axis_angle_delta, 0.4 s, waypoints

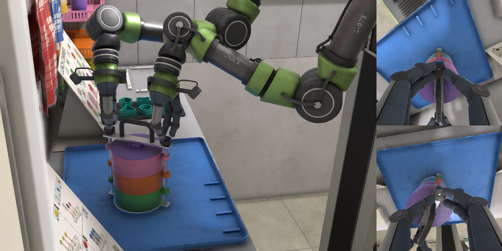R 633 -1 220, 1 -1 -100, -4 -100 1, 12, tips 0 -16 146, 12 14 147, -12 14 146. L 505 75 219, -1 -1 -100, 59 80 -1, 12, tips 0 15 145, 12 -14 147, -12 -15 146. Base. Camera 660 1103 761, -18 -87 -45, -98 19 2

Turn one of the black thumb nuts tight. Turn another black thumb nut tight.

right position: 0.0 0.1 -0.9; rotation: 0.06 -0.02 -1.00 7.9; gripper: 1.2; thumb: 0.0 0.1 -0.1; index: 0.0 0.0 0.0; middle: 0.0 0.1 0.0
left position: 0.0 0.0 -1.0; rotation: 0.04 -0.08 -1.00 7.7; gripper: 1.2; thumb: 0.0 0.0 0.0; index: 0.0 0.1 0.0; middle: 0.0 0.1 0.0
base: 0.0 0.0 0.0
